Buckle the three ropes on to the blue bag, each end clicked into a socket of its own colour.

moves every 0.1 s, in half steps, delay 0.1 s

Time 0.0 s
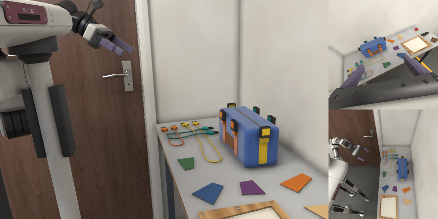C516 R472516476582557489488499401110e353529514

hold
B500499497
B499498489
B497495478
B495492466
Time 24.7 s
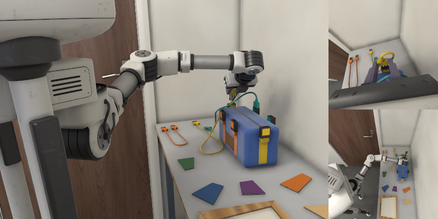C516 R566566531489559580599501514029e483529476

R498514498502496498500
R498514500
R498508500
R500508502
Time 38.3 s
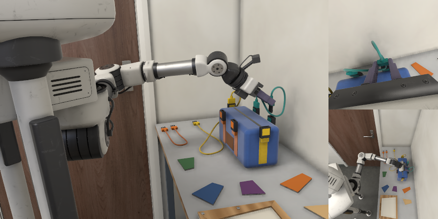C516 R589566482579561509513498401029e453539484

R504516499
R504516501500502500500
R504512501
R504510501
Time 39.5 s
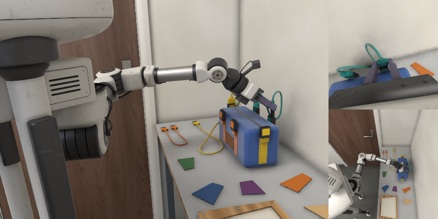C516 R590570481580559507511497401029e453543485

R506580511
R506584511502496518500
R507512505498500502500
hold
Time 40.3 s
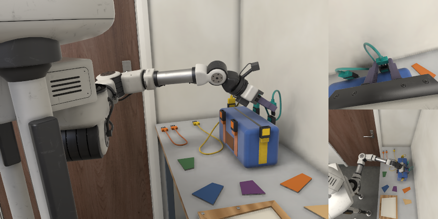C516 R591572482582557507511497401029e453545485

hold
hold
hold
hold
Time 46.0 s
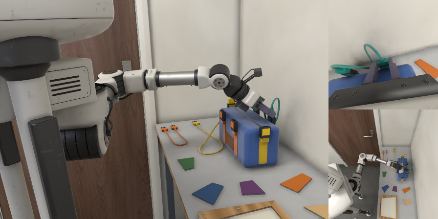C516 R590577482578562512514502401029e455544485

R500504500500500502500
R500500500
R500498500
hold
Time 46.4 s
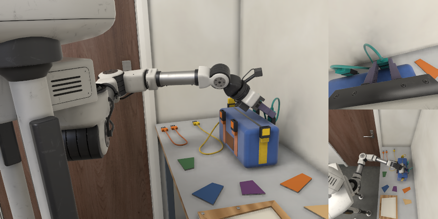C516 R590577482577563512514502401029e454543485

hold
R500500500500500500510
R500502500
hold
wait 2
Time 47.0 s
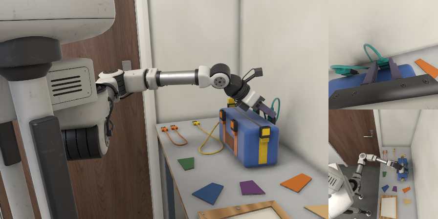C516 R590577482577563512514502401038e455543485

R500502500
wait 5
R490490499
R480478505e482484498
R465464525506502501500e467474496
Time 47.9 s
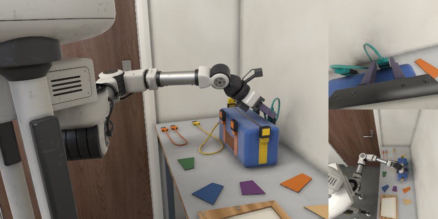C516 R589577482577563512514502401039e454543485

R454460549513504506507e459466493
R444464578526508515500
R439472599537512523500
R438480609544516530500
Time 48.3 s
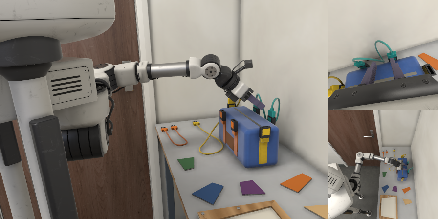C516 R580570491574565515511511401039e447537484

R440486611547518536500
R442492611548522540500
R444498610548524544500
R444504608547526546500
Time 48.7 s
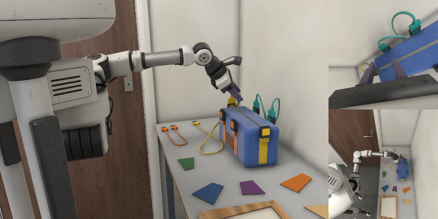C516 R568566513560575529492542410046e443529481

R446506608545526549500
R446510608543528553500
R446514606540528555500
R447522604536530558500
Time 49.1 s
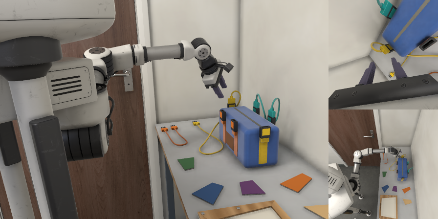C516 R556567535540581544459558430046e447524480

R447530604532528558500
R447540602528528559500
R448550598524528559500
R454564591520526560500
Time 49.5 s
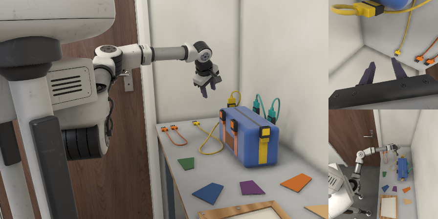C516 R544572556516581556425547454046e455524480

R458576582516524558500
R467588567511522553500
R474592550508518545500
R484586530506514533500
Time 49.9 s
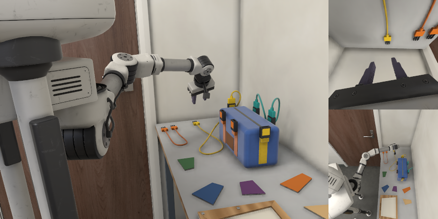C516 R535586572494577563405516472046e466532482

R492576515503510524500
R495556507502506514500
R498538502501502508500
R500518502
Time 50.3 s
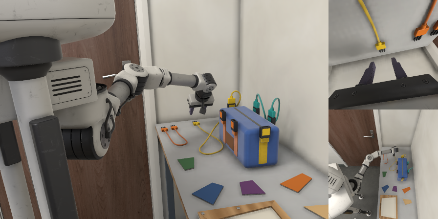C516 R533601577484574566402498479046e473541482

hold
hold
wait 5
R500500498
hold
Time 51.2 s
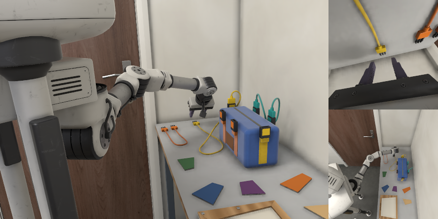C516 R533604577484573566402497479046e474542482

hold
hold
R500508500
R498516500
R498528498501500496500
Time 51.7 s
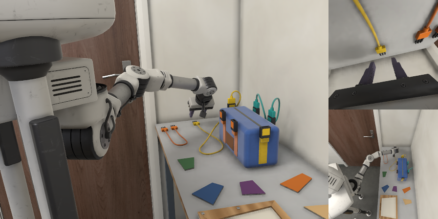C516 R532604577484573566402497479046e474542482

R498534498501500494500
R498534498501500494500
R500530500
R500522500
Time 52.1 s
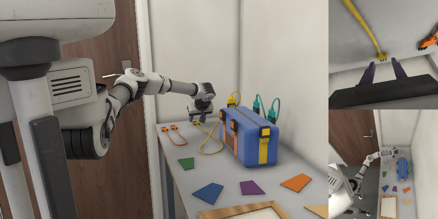C516 R532610577486573567402500479046e472544483

R500514500
hold
hold
R500500500500500500460
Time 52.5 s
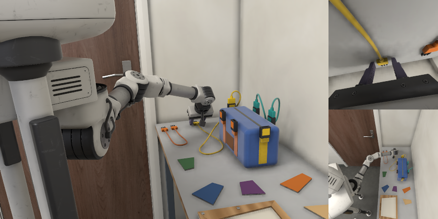C516 R532613577486573567402500479046e472546483

R500500500500500500460
R500500500500500500460
R500500500500500500463
hold
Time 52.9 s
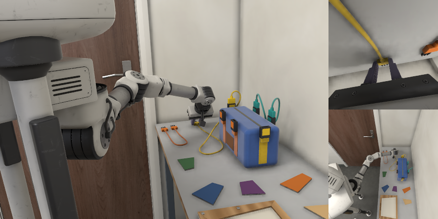C516 R532613577486573567402500479029e472546483

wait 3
R501486492
R499472480
R500454454494500499500
R500448427484500498500
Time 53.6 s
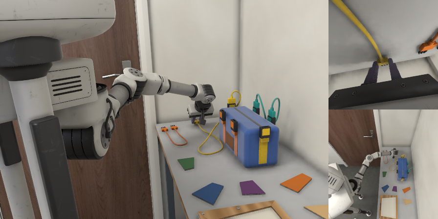C516 R532610574486573567402500479029e471544483

R503440401473500497500
R505440382465500497500
R505440372459502495500
R507442368455502496500
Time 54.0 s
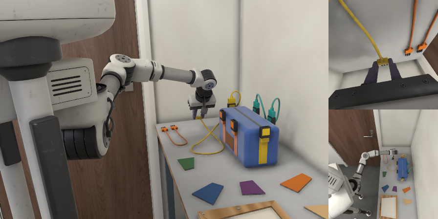C516 R533598553489584552402500480029e462532482

R509446368453500494500
R512448365449500495500
R512448365447502495500
R514448365447502493500
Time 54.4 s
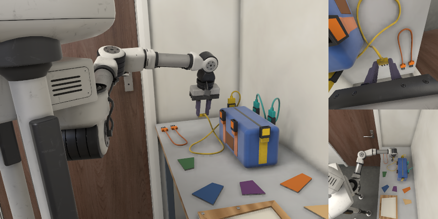C516 R535589530493596527402498481029e456524480

R519448366447502493500
R520448366447502493500
R524450366447502493500
R528450365446500491500
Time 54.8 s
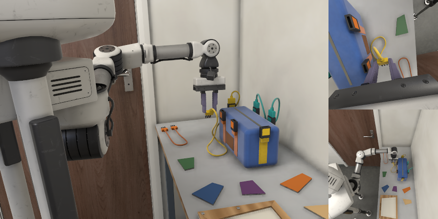C516 R540577500499599488401497483029e454523480

R535450366446500491500
R541452367448502491500
R553456370451502492500
R565460378455502492500e549530506
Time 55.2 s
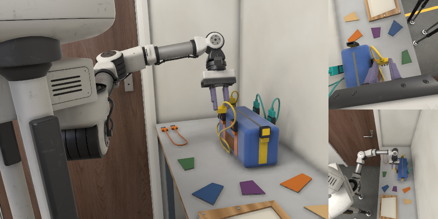C516 R547568474505589455401498485029e456528481

R584474404459500493500e569534501
R596490435463500493500e586542497
R593508471471500494500
R579518502481500494500
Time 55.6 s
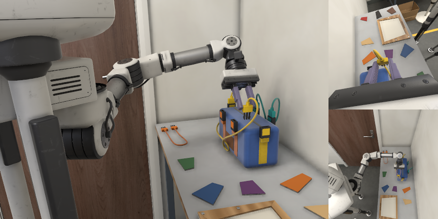C516 R562563457508575434401499486029e469535482

R554518515490498497500
R534514516
hold
R504502503
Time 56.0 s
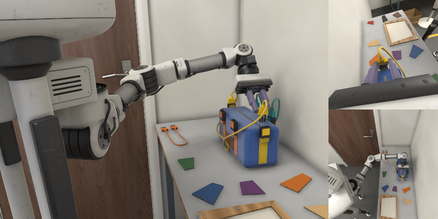C516 R575567459510568427401499486029e482541480

hold
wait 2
R504504499498500500500
R508510499
R508514499
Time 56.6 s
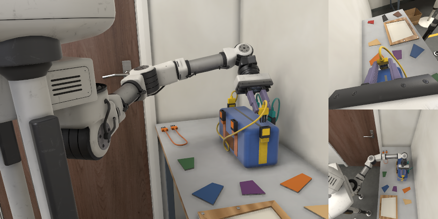C516 R575567459510568427401500486029e483541480

R506512499500498498500
R504510497
R502508498
R502510498
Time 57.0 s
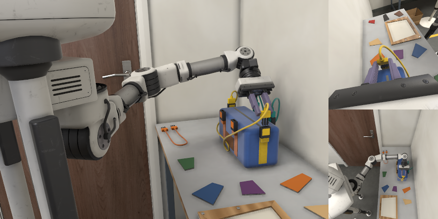C516 R576569459511568427401500485029e483543480

R502510500
R500516500
R500520500
R500526500
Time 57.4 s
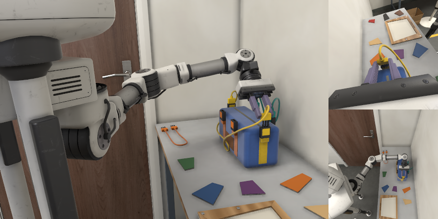C516 R577572459511568427401500485029e483544480

R502532498502500502500
R502542498
R502542498504500501500
R501546496
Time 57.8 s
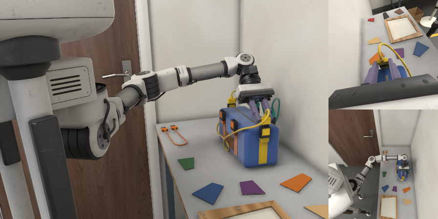C516 R577575459511567427401500485029e483546480

R501538496
R501534496
hold
hold
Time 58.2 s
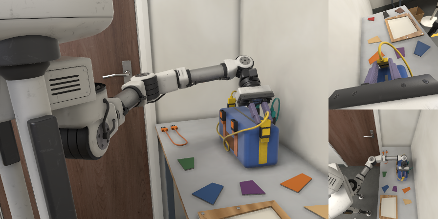C516 R577577459512567427401501484029e483547480

R502522498
R502512498502502502500e496492499
R502506498
R500500500
R500496500
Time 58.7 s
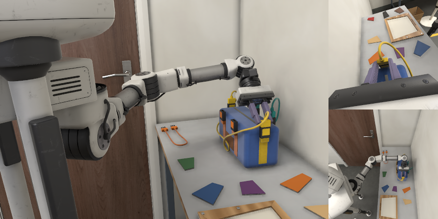C516 R577577459511567427401500485029e483546480

R500494500500500500500
hold
hold
R500496500500500500510
R500498500
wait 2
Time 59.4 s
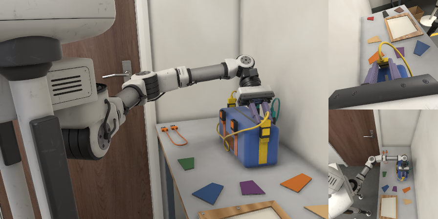C516 R577577459511568427401500485029e483546480

hold
R500502500
hold
hold
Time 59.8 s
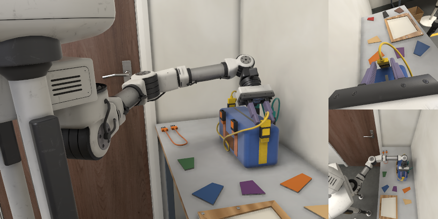C516 R577577459511568427401500485039e483546480

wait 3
R499490508
R496476519
R489460536502500502500
R479454553508500503507
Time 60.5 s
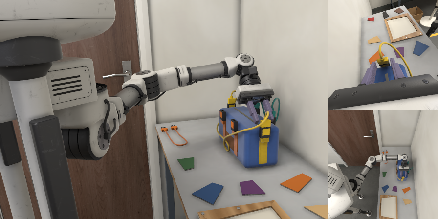C516 R576575460511568427401500485039e483545480

R460462580517500504500
R441480599525498505500
R430498610531498506500
R426510611537500507500e456458504
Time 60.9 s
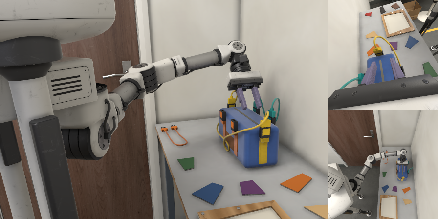C516 R569567475510575435401499484043e480538480

R426518609540500509500
R426522609542500511500
R428528609542498511500
R428530609543498508500
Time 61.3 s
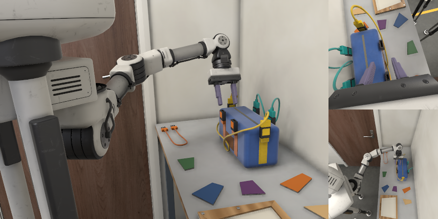C516 R553570497505590457401497484046e471531481

R427532607545498508500
R427534607545500508500
R429536606545500508500e451478498
R429538606545498508500
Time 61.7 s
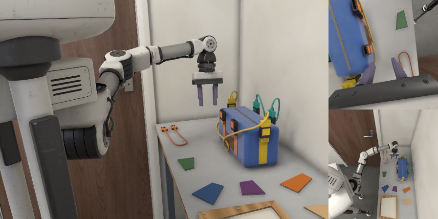C516 R538576519499599486402496481046e461527481

R429538606543498506500
R431542604541498507500
R431548602541498507500
R433552600539498505500
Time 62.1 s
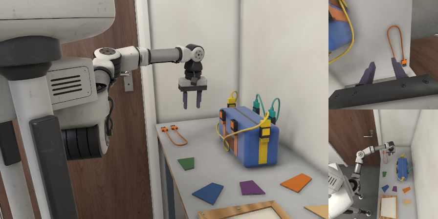C516 R523584540493598516402496479046e452526481

R437554591535500503500
R446556580529500504500
R460556560521498503500
R471552542514498502500
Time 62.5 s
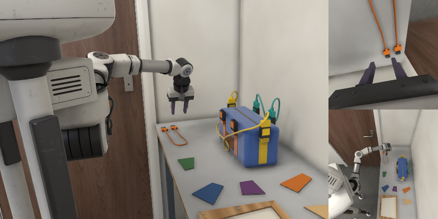C516 R510595559489591539402498478046e445529482

R483542524508500501500
R492530513506500499500
hold
R500506500
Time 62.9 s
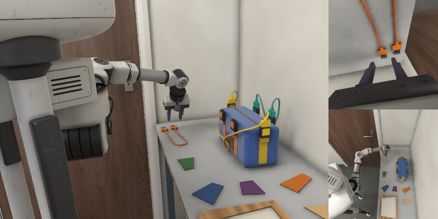C516 R505603565488588545403498477046e444533483

hold
hold
hold
R498506500
R498514500
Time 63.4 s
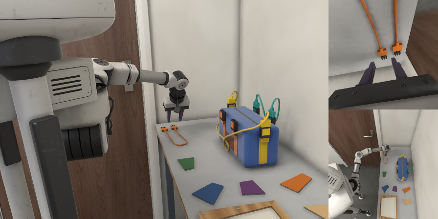C516 R505604565488588546403499477046e444534483

R496528501500500498500
R498536500499500496500
R498536500
R500530500500500498500
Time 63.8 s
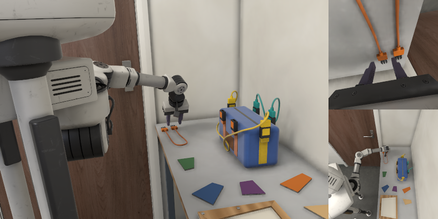C516 R504610565489588546403500477046e443536483

R500522500
R500514500
R500508500
R500502500
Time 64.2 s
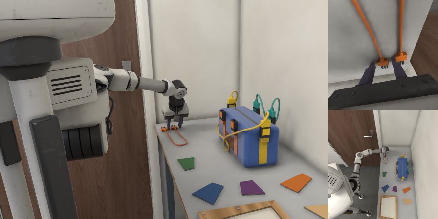C516 R504614565490588546403500477046e443538484

hold
R500500500500500500460
R500500500500500500460
R500500500500500500460
hold
